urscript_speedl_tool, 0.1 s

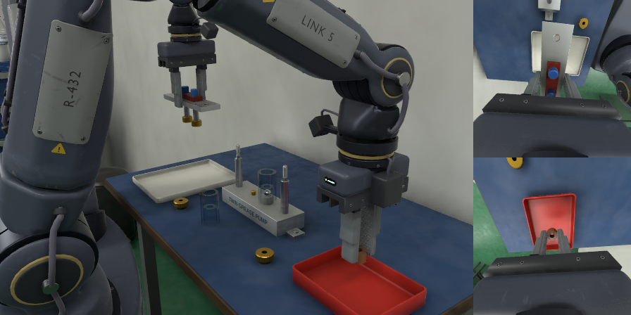R 149 299 493, 0 100 0, 84 0 54, 21. L -104 184 914, 0 100 0, -84 0 -54, 43. Base. Camera 367, -1 33 94, 100 3 0

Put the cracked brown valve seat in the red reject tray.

speedl(in_tool([-0.003, 0.001, 0.033, 0.00, 0.00, 0.00]), a=5) # right
rq_move(215) # right
speedl(in_tool([0.000, 0.000, 0.000, 0.00, 0.00, 0.00]), a=5) # left
rq_move(197) # left
set_base([0.000, 0.000, 0.00])
